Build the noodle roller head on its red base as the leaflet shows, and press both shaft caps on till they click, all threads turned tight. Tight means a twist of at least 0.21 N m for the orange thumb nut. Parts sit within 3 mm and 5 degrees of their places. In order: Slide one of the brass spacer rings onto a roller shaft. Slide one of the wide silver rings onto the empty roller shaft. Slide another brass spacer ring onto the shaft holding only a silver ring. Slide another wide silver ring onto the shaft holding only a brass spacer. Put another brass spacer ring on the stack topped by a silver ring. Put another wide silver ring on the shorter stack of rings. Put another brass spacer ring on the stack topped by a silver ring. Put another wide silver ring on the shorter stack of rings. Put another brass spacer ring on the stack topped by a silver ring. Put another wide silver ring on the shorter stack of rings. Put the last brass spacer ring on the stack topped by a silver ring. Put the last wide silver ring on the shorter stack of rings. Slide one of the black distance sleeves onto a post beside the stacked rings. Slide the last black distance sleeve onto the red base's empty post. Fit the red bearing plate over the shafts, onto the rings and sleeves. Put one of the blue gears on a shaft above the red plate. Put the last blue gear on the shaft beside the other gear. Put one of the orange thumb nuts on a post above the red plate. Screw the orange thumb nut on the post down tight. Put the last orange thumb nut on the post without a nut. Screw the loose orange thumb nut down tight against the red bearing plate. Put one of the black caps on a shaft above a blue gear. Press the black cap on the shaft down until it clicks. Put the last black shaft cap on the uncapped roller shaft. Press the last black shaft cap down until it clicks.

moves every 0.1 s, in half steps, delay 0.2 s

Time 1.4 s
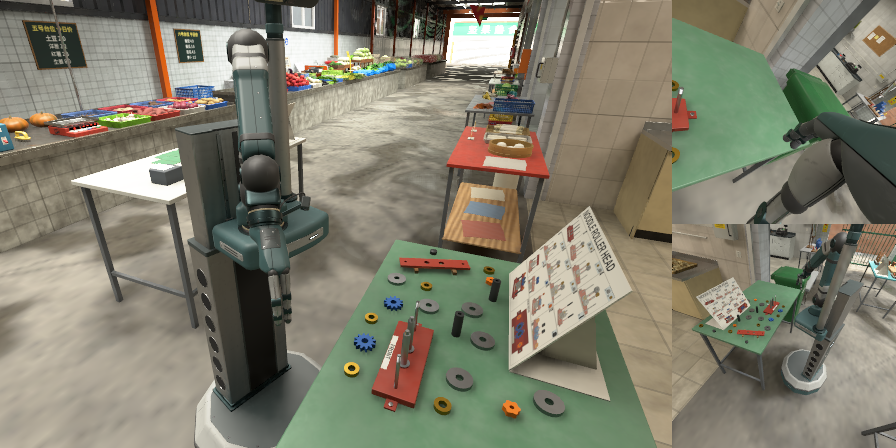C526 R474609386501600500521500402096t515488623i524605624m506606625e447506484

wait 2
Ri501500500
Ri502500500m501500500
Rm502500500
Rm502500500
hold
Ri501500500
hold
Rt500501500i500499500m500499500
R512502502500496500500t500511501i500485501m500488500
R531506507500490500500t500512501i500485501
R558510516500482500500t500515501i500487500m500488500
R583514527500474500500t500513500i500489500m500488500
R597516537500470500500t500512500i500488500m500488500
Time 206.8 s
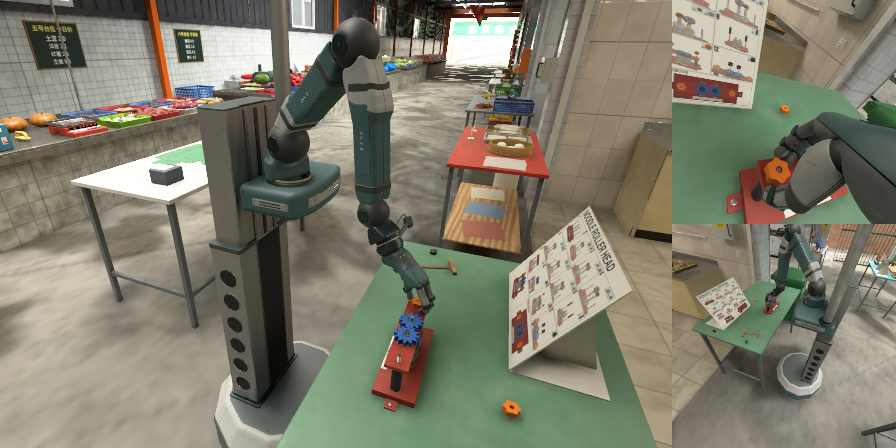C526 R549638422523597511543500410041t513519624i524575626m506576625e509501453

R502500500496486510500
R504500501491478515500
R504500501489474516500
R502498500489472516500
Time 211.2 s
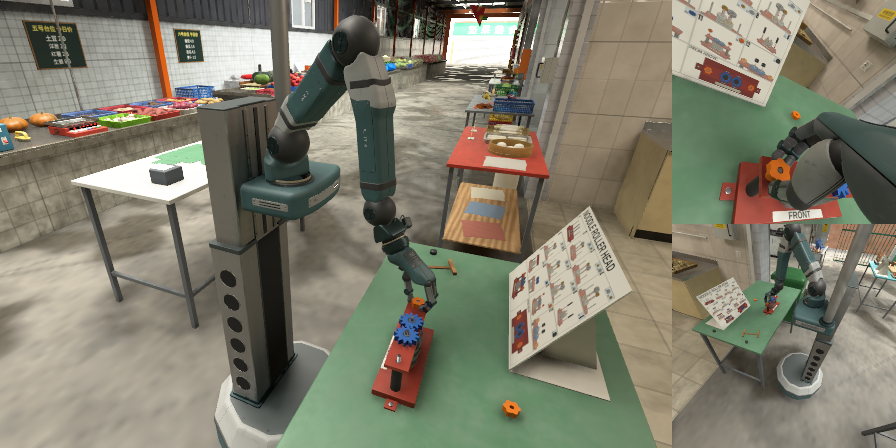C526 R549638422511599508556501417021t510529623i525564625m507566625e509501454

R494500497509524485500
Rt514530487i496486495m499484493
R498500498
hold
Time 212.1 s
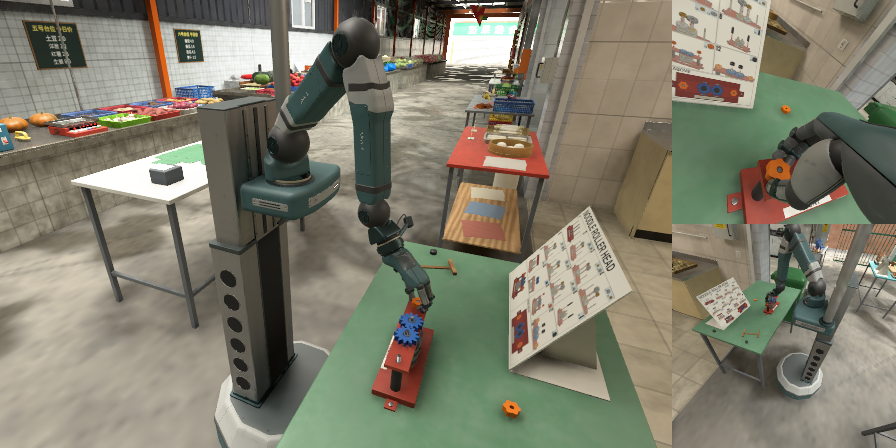C526 R549638422522597511544501410021t513529623i524565625m507566624e509501453

hold
Rt511527490i498488496m499487495
Rt505512497i499495498m499494498
Rt500499500i500501500m500501500
Rt500497500i500503500m500503500
Rt500496500i500504500m501504500
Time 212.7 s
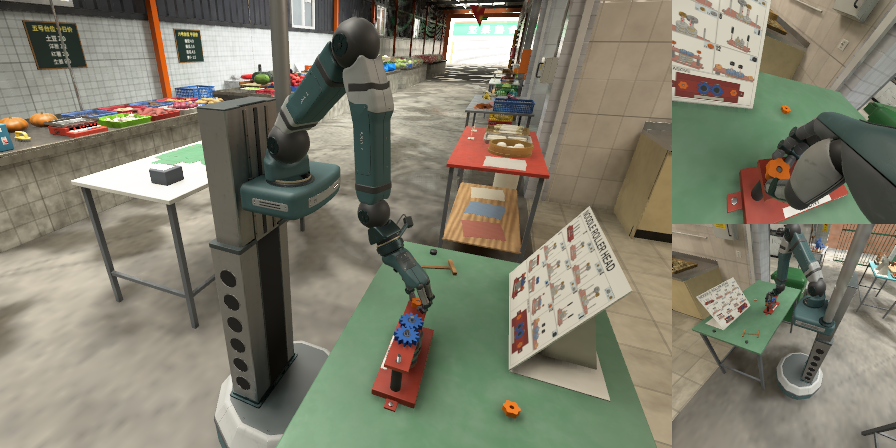C526 R549638422522597511544500410023t514528624i525566625m506567624e509501453

R498500498t501491500i499508500m500508500
Ri499508500m500506500
Rt501495501i499504501m500503501
R500498500m500500501
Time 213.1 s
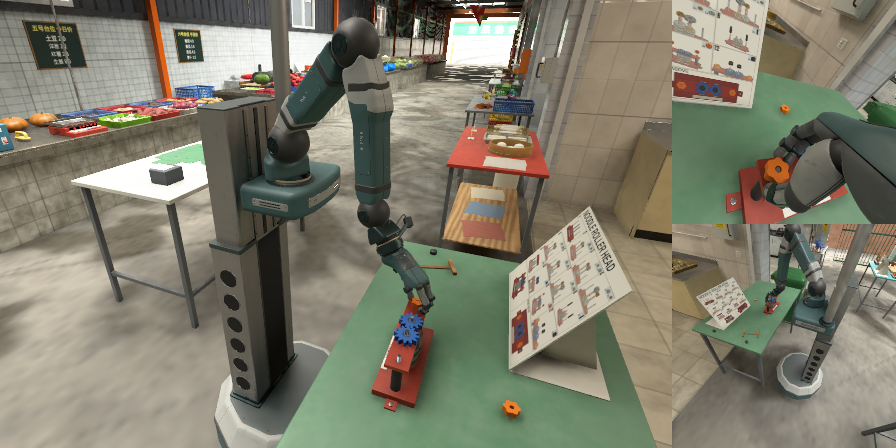C526 R549638421522597511543501410039t514520624i524574625m507574624e509501453

R500484498t501501500i500499500
R503468496
R511460484
R524462468497496504500
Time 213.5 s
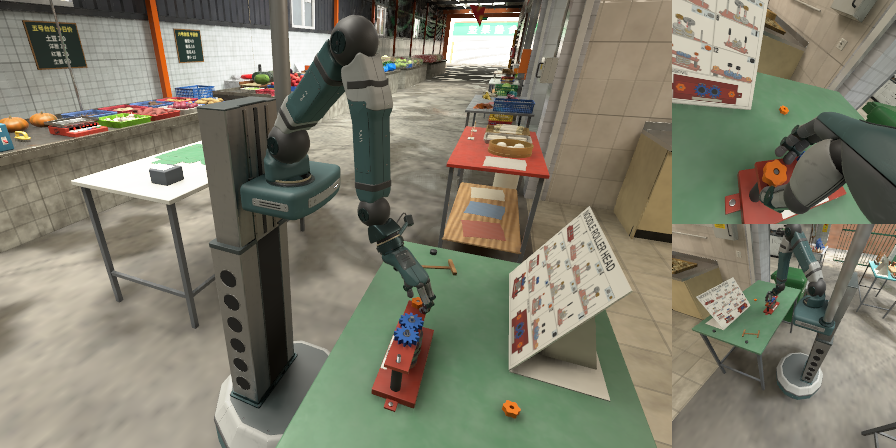C526 R549635421522597511543501410040t515519624i524574625m507574625e507499454

R537484450497492506500
R548510435495490507500
R553528428495490507500
R553534426495490507500
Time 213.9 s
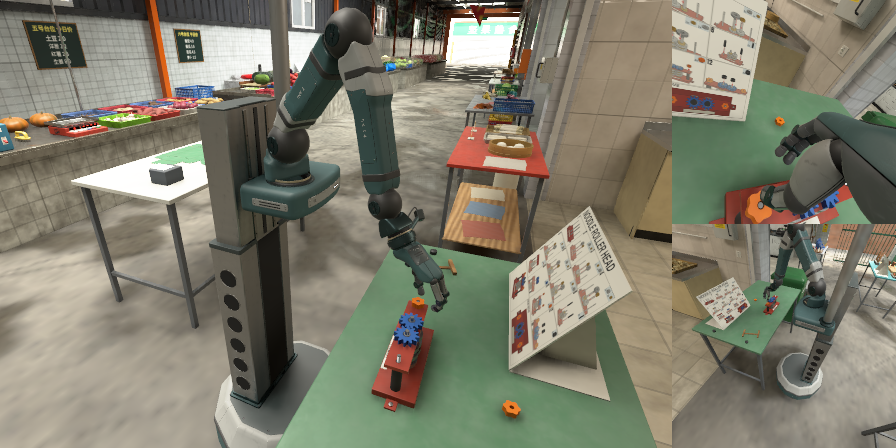C526 R556631411518598510547500412039t515520624i524574625m507574625e507499454

R553534426495490507500
R553534426493488507500
R554534424493488507500
R551534426493488507500
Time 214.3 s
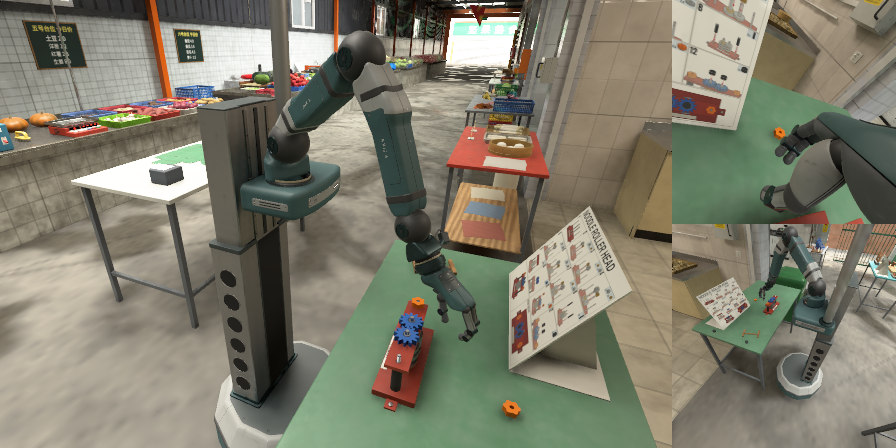C526 R567639395511599507554500416039t515520624i524574625m507574625e514510446

R551534426493488507500
R553534426495488507500
R551532430495490507500
R546530435495490507500
